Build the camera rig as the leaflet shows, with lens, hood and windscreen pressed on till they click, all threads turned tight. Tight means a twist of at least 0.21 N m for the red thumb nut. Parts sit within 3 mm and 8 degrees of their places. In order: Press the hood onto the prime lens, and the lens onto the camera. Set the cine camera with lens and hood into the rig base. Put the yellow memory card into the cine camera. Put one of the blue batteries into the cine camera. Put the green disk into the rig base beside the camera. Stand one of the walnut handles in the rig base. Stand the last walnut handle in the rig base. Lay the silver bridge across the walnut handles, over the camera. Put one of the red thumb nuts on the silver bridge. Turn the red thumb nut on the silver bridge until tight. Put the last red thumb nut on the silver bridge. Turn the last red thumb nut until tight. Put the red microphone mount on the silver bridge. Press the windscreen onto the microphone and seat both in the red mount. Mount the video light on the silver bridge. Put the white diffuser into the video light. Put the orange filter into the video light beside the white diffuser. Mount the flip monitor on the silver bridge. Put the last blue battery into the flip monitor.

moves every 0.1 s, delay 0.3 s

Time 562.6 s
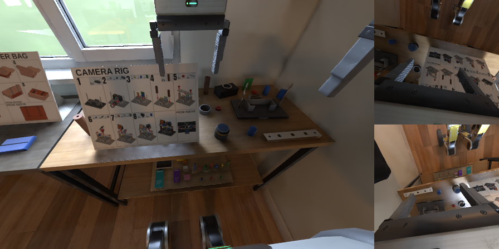C547 R569531288500600500400500490110e617493237 L500536316500600500400500490110e436498287 E494547

hold
E490498
E465494
E432489
E404485
E393483
E403484
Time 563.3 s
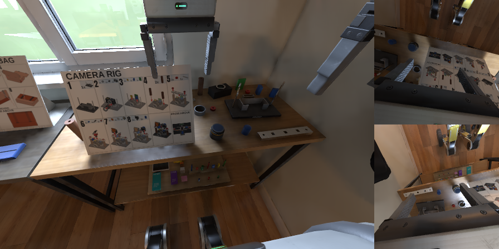C546 R563531294500600500402500482110e615493246 L493536315500600500402500482110e432498281 E490546

E431488
hold
hold
hold
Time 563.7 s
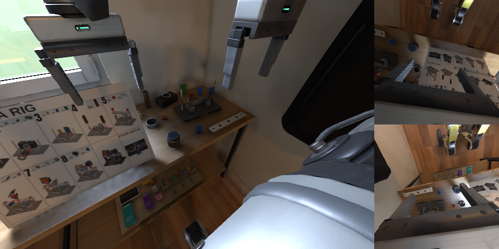C542 R529533314500600500418500443110e595495292 L456538304500600500418500442110e414500247 E465542

hold
hold
hold
hold
R500498500 L500498500
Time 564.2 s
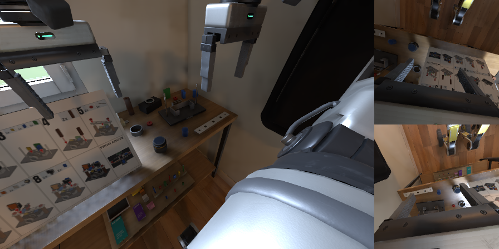C541 R521534316500600500423500436110e589495300 L449538300500600500424500436110e412500240 E460541

R500492500e500492500 L500492500e500492500
R500484500e500483500 L500483500e500483500
R500477500e500478500 L500477500e501478500
R500475500e499477499 L500475500e501478500
R500476500e499478499 L500477500e501479500
R500480500e500480500 L500480500e500480500
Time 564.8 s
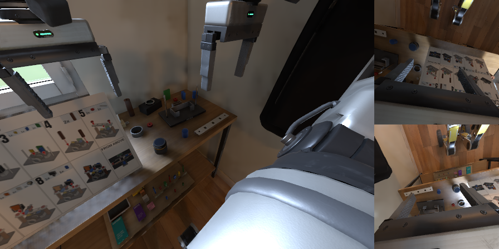C541 R521533316500600500423500436110e589495300 L449538300500600500424500436110e412500239 E460541

R500480500e500480500 L500480500e500480500
R500481500e500481500 L500481500e500480500
R500482500e500481500 L500482500e500481500
R500485500e501482501 L500485500e499482500
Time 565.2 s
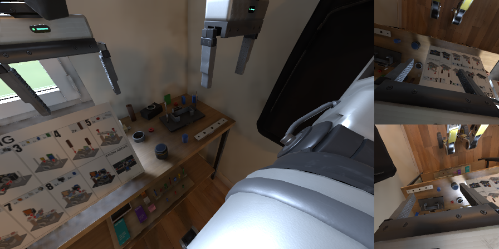C541 R521532316500600500423500436110e589494300 L449537300500600500424500435110e413499240 E460541

R500490500e501487502 L500490500e498486500
hold
hold
hold
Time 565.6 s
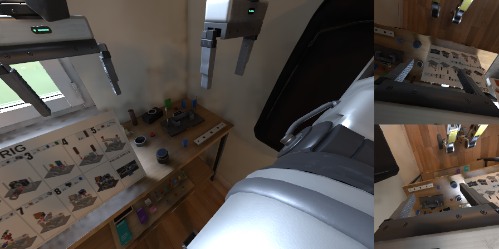C541 R521532316500600500423500436110e589495300 L449537300500600500424500436110e413500240 E460541

hold
hold
R490500497500500500496
R478500494500500500480
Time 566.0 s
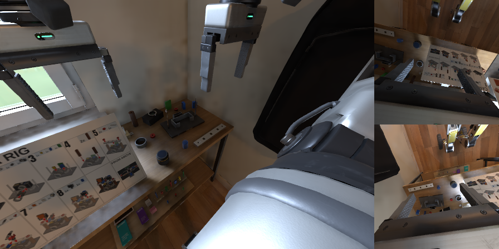C541 R521534316500600500423500436110e589495300 L449539300500600500424500436110e412500239 E460541

R465499490
R455499488500500500487
R450500486e457475508 L500500500
R451500486e457487517
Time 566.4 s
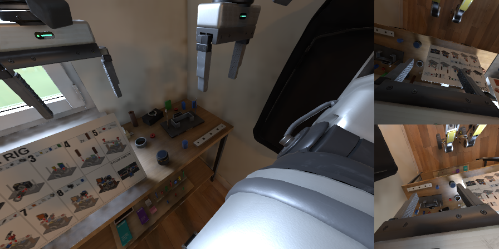C541 R516534315500600500424500436090e585491300 L449538300500600500424500436110e412500239 E460541

R462500489e466495516
R474500493e476499512
R486500496
hold
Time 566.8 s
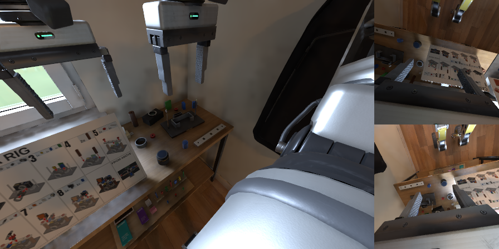C541 R496534309501600500424501436077e567480303 L449538300500600500424500436110e412500240 E460541

hold
hold
hold
hold
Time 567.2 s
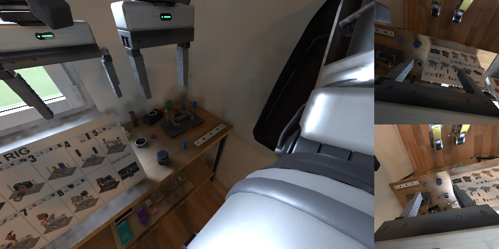C541 R488534307500600500423500436077e560479306 L449538300500600500424500436110e412500240 E460541

B500500505
B500500514
B500500524
B500500533
L499500499 B500500541
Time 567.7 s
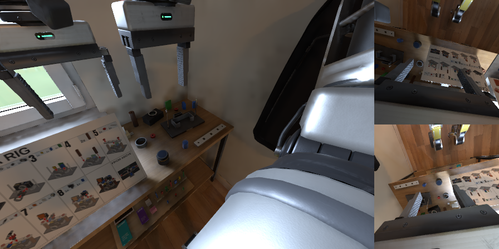C541 R488534307500600500424500436077e560480306 L449538300500600500424500436110e412500239 E460541

R499499500 B500500549
B500500557
B500500564
B500500569
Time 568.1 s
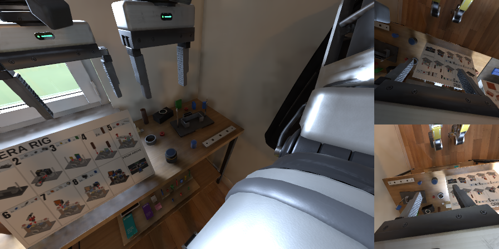C541 R488534307500600500424500436077e559480307 L449538300500600500424500436110e412500238 E460541

B500500573
B500500576
B500500578
B500500579
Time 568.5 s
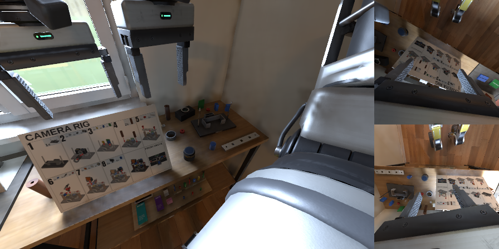C541 R488533307500600500424500436077e560479306 L448538299500600500424500436110e412500239 E460541

B500500579
B500500577
B500500574
B500500571
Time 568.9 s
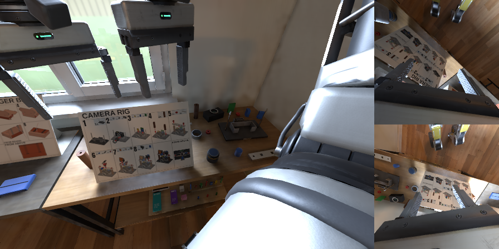C541 R488533307500600500423500436077e560479306 L449538299500600500424500436110e412500239 E460541

B500500566
B500500559
B500500552
B500500544
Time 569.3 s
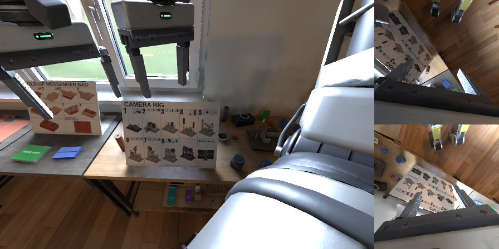C541 R488533307500600500423500436077e560479306 L449538299500600500424500436110e412500239 E460541

B500500536
B500500527
B500500517
R501500500 L501500501 B500500507
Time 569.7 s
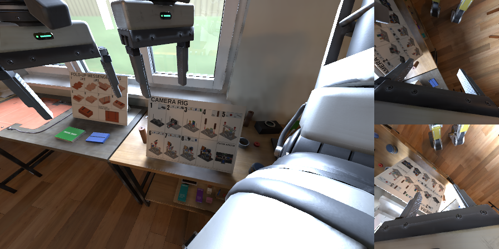C541 R488533307500600500423500436077e559479307 L449538299500600500424500436110e412500238 E460541

B507500501
B521500500
R499501502 B536500500
B547500500
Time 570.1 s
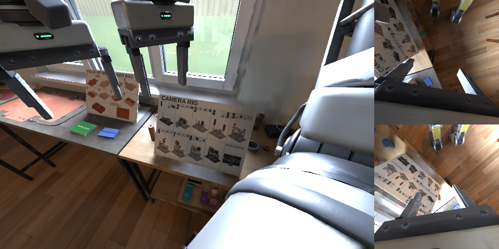C541 R488533307500600500424500436077e560479306 L449538300500600500424500436110e412500239 E460541

B550500500
B545500500
B533500500
B517500500
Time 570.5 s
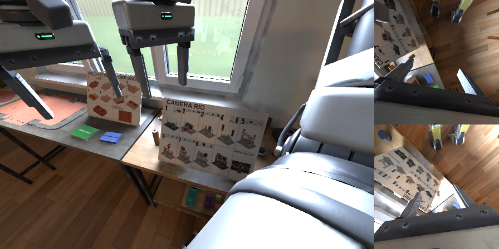C541 R488534307500600500423500436077e561480306 L449538300500600500424500436110e412500239 E460541

B504500495
B498500480
B498500462
L501500501 B499500449
